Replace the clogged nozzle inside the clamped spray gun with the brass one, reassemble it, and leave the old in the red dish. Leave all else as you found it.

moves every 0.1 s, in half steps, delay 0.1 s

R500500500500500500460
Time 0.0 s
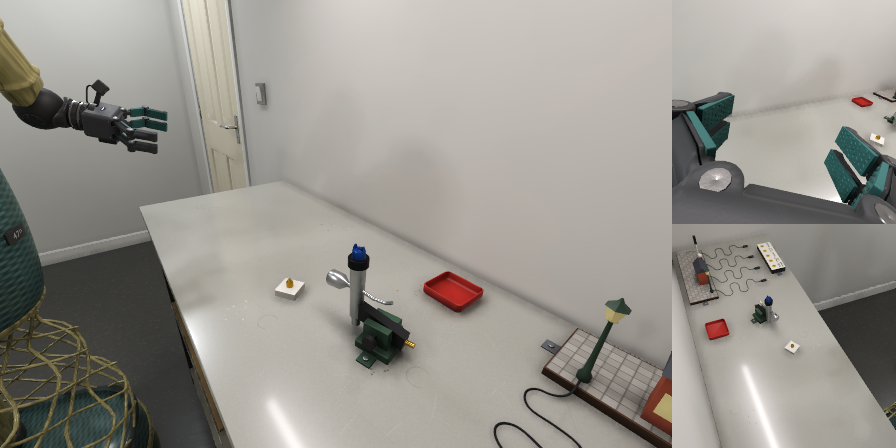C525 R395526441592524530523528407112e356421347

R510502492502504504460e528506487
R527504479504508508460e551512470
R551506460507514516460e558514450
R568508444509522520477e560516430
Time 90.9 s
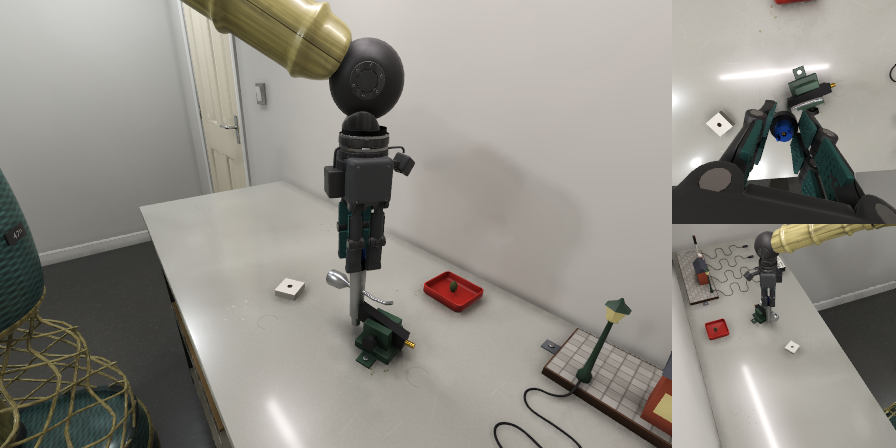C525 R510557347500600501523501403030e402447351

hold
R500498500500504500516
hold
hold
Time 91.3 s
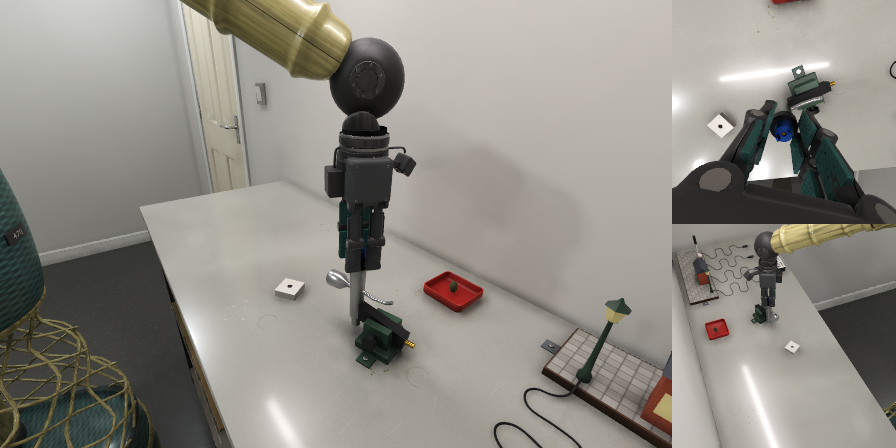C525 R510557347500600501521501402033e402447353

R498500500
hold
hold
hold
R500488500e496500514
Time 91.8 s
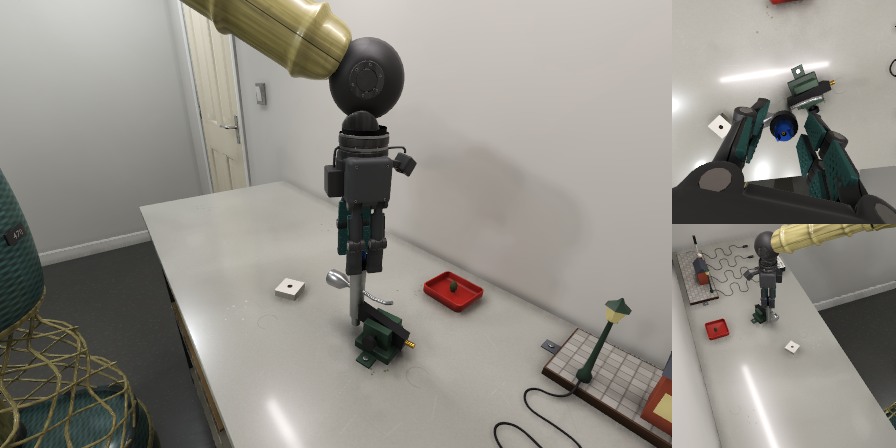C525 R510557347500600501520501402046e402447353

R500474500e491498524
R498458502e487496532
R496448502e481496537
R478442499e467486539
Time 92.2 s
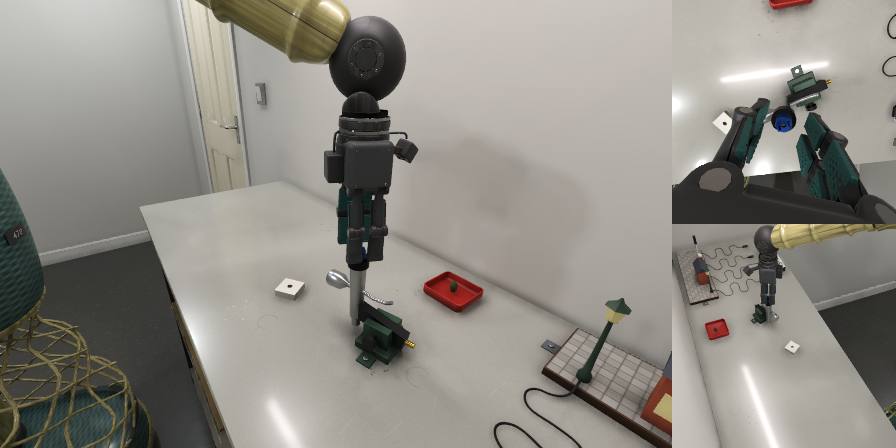C525 R510550347500600501520501402046e400446357

R456444497
R428456492
R408474489
R400486491
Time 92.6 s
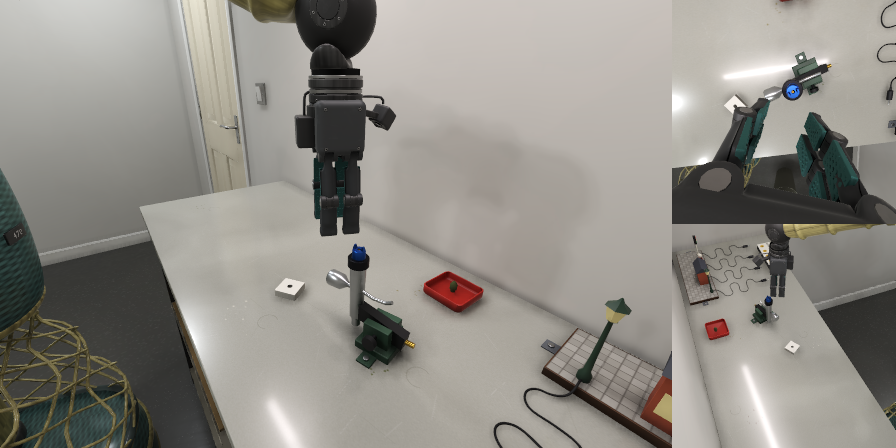C525 R499540345501600501520501402046e390440363

R404488493
R420490493
R442492494
R470498497
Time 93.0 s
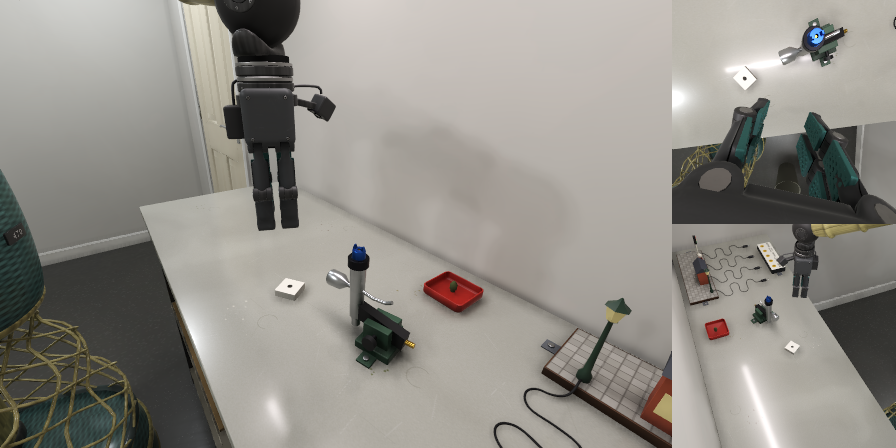C525 R480538344501600501520501402046e373432365

hold
hold
hold
hold
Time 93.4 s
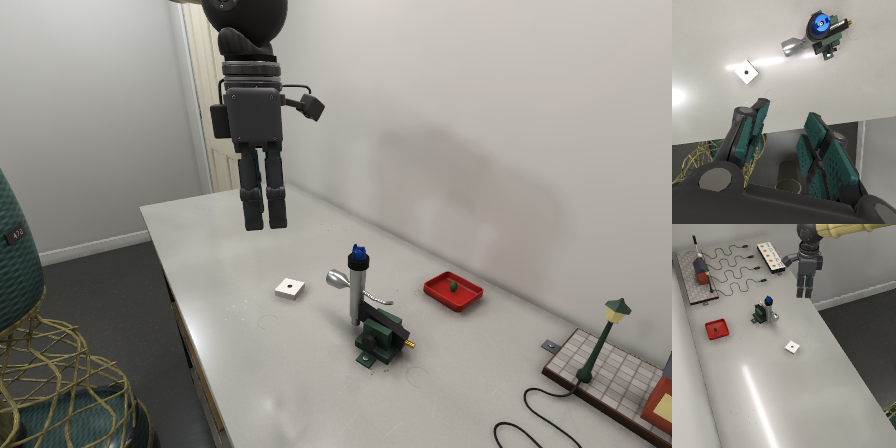C525 R478538344500600501520501402046e370430365

hold
hold
hold
hold
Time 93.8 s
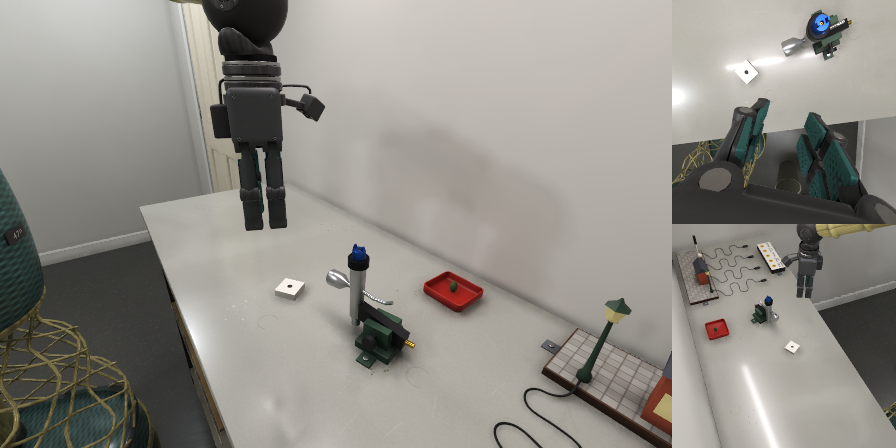C525 R478538344500600501520501402046e370430365

hold
hold
hold
hold
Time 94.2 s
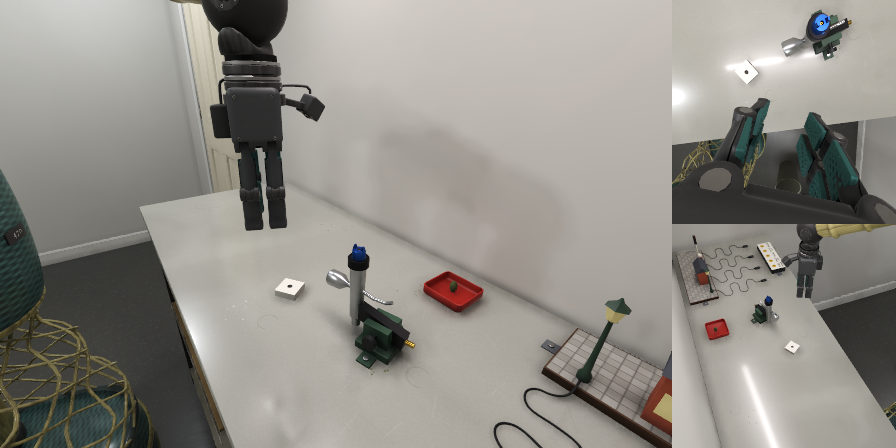C525 R478538344500600501520501402046e370430365

done
